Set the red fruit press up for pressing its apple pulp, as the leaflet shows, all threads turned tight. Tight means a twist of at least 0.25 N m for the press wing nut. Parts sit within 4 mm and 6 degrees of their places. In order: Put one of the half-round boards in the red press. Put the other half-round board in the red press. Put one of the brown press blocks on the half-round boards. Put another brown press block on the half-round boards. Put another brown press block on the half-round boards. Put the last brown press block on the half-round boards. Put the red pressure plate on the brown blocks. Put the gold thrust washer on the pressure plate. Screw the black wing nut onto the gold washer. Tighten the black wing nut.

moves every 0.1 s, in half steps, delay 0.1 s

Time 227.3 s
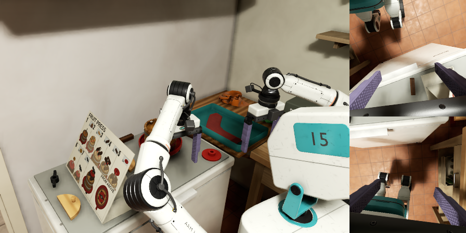C528 R583640459500600500588500547128e653597446 L506642428500600500412500453128e489606362

hold
R500496500 L500496500
R500488500e500488500 L500488500e500488500
R500476500e500474500 L500476500e500474500
R500464500e500464500 L500464500e500464500
R500454500e497460499 L500454500e503458501
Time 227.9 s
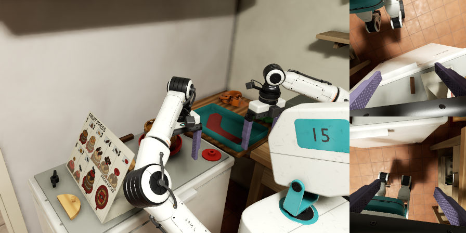C528 R583636459500600500588500547128e653594446 L506638428500600500412500453128e489603362

R500452500e497458499 L500452500e503456501
R500454500e497458499 L500454500e503458501
R500458500e500460500 L500458500e500460500
R500460500e500460500 L500460500e500460500
R500464500e501460502 L500464500e497460499
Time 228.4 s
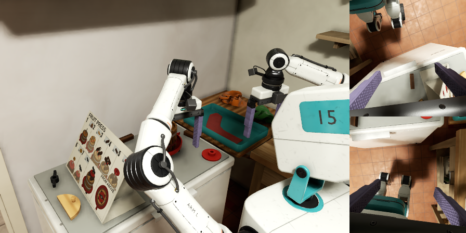C528 R583623459500600500588500547128e652583445 L506625428500600500412500453128e490591362

R500460500e500458500 L500460500e500458500
R500458500e500458500 L500458500e500458500
R500458500e500458500 L500458500e500458500
R500460500e500458500 L500460500e500460500
R500460500e500460500 L500460500e500460500
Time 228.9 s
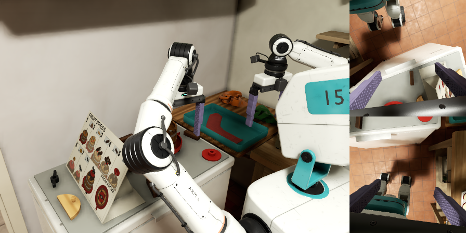C528 R583612459500600500588500547128e652571446 L506614428500600500412500453128e489580362

R500460500e500460500 L500460500e500460500
R500462500e500460500 L500460500e500460500
R500462500e500460500 L500462500e500460500
R500466500e503460501 L500466500e497462499
R500474500e504464503 L500476500e495466498
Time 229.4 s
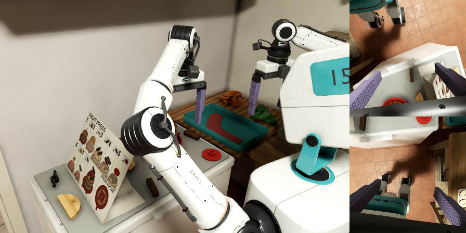C528 R583601459500600500588500547128e652560445 L506603428500600500412500453128e489569362

R500488500e504480503 L500488500e495482498
hold
hold
hold
hold
R500498500
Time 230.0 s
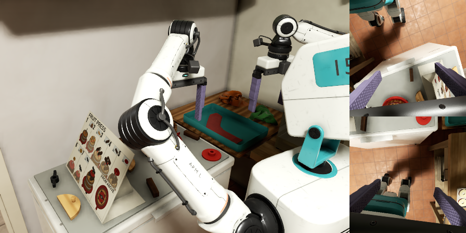C528 R583599459500600500588500547128e653556446 L506601428500600500412500453128e489564362

hold
L496498500502498499500
L492494497504496500500
L486492494505494502500
L482488491507492501500e498498474
L477486489511490499500e496498466
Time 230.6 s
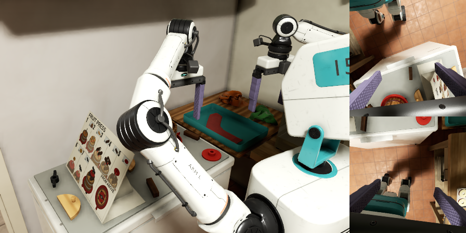C528 R583599459500600500588500547128e653556446 L504599427499600504413501450128e488564358

L471482488513488498500e494500461
L468480485515486499500e494502456
L464480482517484498500e493506450
L461478480519482497500e491510446
L459476476521482496500e489512443
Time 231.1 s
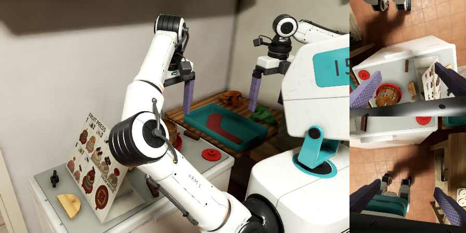C528 R583599459500600500588500547128e653556446 L495594423500598518421511440128e486566345

L456478475522480495500e489518438
L454478471524480495500e490524436
L453480470525480492500e489530434
L455482469527482491500e487536435
L456484471528482488500e485544438
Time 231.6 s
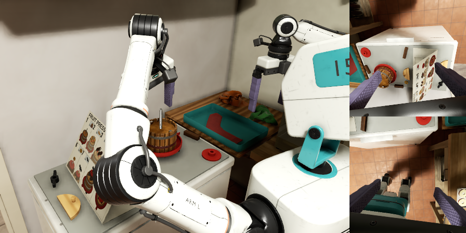C528 R583599459500600500588500547128e653556446 L483588415500592540434530431128e483573327

L457486472529482486500e484552441
L461490477530486485500e484560445
L466494481530488485500e483568453
L470496486531490482500e480572461
L479496493531492482500e478576471
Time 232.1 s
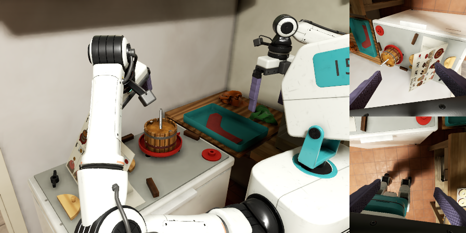C528 R583599459500600500588500547128e653556446 L474586409504578563449555434128e479587315

L487496502531496482500e477578485
L497494513532500479500e476580496
L506490521531506478500e474576511
L519486529529508478500e473572522
L530484534526512476500e474568533
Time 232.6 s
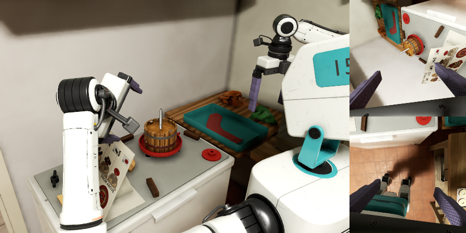C528 R583599459500600500588500547128e653556446 L471584410515553584463581456128e473609311

Re499498498 L544480538523516470500e472560547
L556480539515520463500e473552558
Re503496501 L567478540506524459500e477538565
L575480538497526454500e478526572
L581484536488530454500e481514574
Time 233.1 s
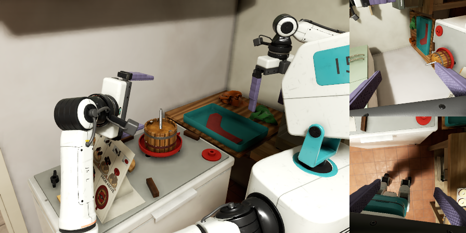C528 R583599459500600500588500547128e653555446 L486578422545527585489596476128e464625329

L579492536480532461500e485502577
L574504541477532471500e489492584
L569518548475528486500e493484580
Re501500502 L559534555478526500500e498476577
Re499500503 L552548559479524513500e505472576
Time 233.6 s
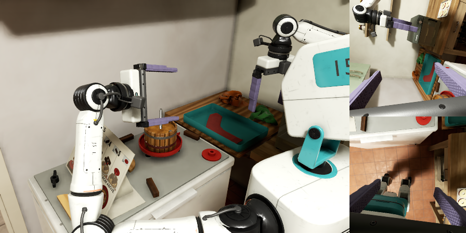C528 R583599459500600500588500547128e653555446 L507579434573527563505590457128e461623351

L547562562483522524500e509466576
L542572562488522533500e514464572
L535578556490520538500e516462563
L527578549489520541500e521456559
L521576541490520543500e524452557
